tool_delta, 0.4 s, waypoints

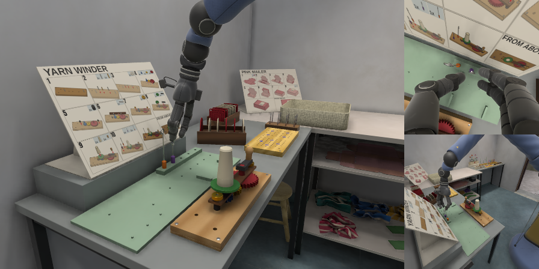R -84 244 824, -25 97 6, 20 -1 98, 27, tips 0 -25 176, 15 24 178, -15 24 178. Base. Camera 373, 0 29 96, 100 0 0

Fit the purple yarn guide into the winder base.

R484497580499499500501t500500500i500500500m500501500 B500500500
